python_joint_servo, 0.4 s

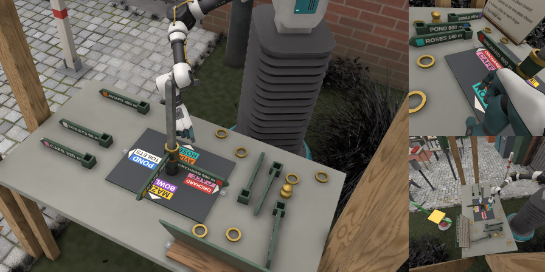R joints -13 63 95 87 -47 -9, 382 -446 60, -12 33 -94, 99 15 -7, 38, tips 15 10 114, 15 83 115, 6 44 74, -10 40 66, -21 39 60. Torso joints 344. Base. Camera 1438 -516 1187, -68 8 -73, 6 100 4
arm.servo_j([-0.219, 1.098, 1.657, 1.514, -0.816, -0.153])
arm.gripper.move(0.038)
arm.move_thumb(0.015, 0.010, 0.114)
arm.move_index(0.015, 0.083, 0.115)
arm.move_middle(0.006, 0.044, 0.074)
arm.move_ring(-0.010, 0.040, 0.066)
arm.move_little(-0.021, 0.039, 0.060)
torso.move(0.344)
base.move(0.000, 0.000, 0.000)

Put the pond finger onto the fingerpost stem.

arm.servo_j([-0.153, 1.009, 1.944, 1.260, -1.011, -0.069])
arm.move_thumb(0.014, 0.010, 0.114)
arm.move_little(-0.021, 0.040, 0.059)
